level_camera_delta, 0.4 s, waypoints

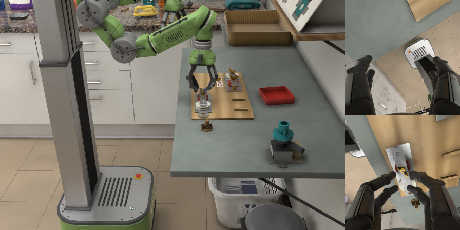R 89 655 1406, -3 99 -12, 96 0 -28, 26, tips 17 -21 147, 18 21 146, -18 17 146, -18 -18 147. L -4 559 1811, 0 100 -2, -57 -2 -82, 126, tips 18 74 147, 18 -74 147, -18 -74 147, -18 74 147. Base. Camera 726, -1 48 88, 100 3 0

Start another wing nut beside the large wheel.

R510464526504447503499t500499499i500499500m500503500r500497499 L500500500 B500500500
